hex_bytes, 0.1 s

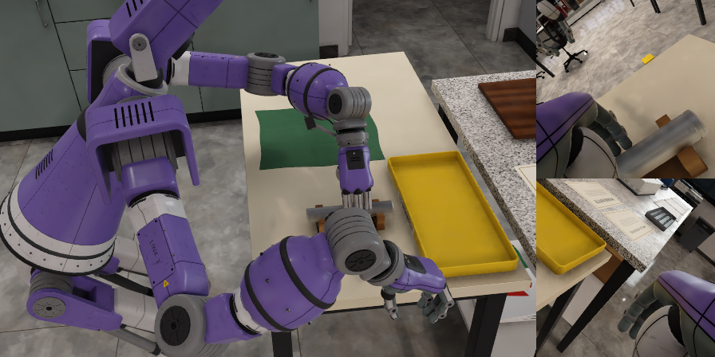R 172 759 615, 0 100 0, 97 0 25, 33, tips 15 23 124, 21 70 125, 4 71 125, -12 72 122. L 111 833 939, 0 100 0, -7 0 100, 44, tips 15 -18 124, 21 -76 125, 4 -77 125, -12 -77 122. Base. Camera 1692, -4 62 79, 100 7 0

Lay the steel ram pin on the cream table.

800800800800800800A748008008008008008008008008008008008008008008008008008009D280379B7EF8008337FD80081A7FD800800800800800800
